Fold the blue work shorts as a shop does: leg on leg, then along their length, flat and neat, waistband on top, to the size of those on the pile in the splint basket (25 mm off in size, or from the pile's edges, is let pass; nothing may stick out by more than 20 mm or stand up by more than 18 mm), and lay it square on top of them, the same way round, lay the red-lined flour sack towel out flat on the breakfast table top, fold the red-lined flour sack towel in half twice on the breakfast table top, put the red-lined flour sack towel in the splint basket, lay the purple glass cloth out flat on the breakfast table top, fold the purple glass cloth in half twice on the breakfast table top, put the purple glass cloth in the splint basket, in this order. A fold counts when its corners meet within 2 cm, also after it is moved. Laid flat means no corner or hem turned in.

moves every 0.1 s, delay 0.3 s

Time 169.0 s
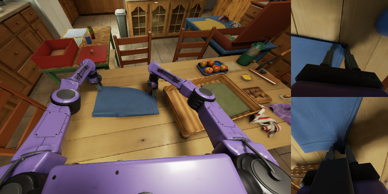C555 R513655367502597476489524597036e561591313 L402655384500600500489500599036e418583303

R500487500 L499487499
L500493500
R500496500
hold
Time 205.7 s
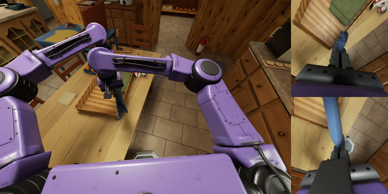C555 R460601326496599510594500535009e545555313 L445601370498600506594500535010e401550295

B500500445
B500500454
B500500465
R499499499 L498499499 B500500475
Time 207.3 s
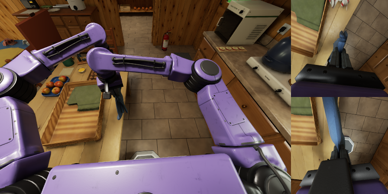C555 R460601326496599510594500535009e545555311 L444601370498600507594500535010e401550292

B571500500
B574500500
B576500500
B577500500
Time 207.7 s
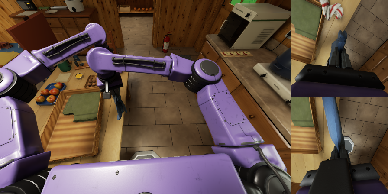C555 R460601326496599510594500535009e545555310 L444601370498600507594500535010e401550291

B576500500
B575500500
B573500500
B570500500
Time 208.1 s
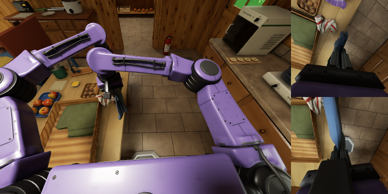C555 R460601326497599510594500535009e545555309 L444601369498600506594500535010e401550291

B566500500
B562500500
B557500500
B551500500
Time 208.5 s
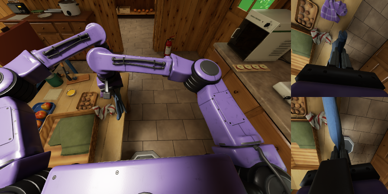C555 R460601326496599509594500535009e545555309 L444601369498600506594500535010e401550291

B544500500
B537500500
B530500500
B522500500
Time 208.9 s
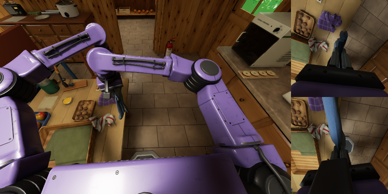C555 R460601326497599509594500535009e545555310 L444601369498600506594500535010e401550292

B514500500
B506500501
B502500505
B502500513
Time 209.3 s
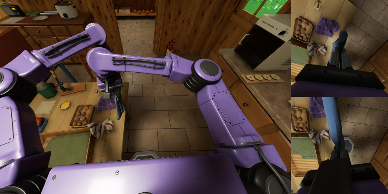C555 R460601326497599509594500535009e545555311 L444601369498600506594500535010e401550293

B504501523
L498500500 B507501533
B509501542
R498500500 B511501549
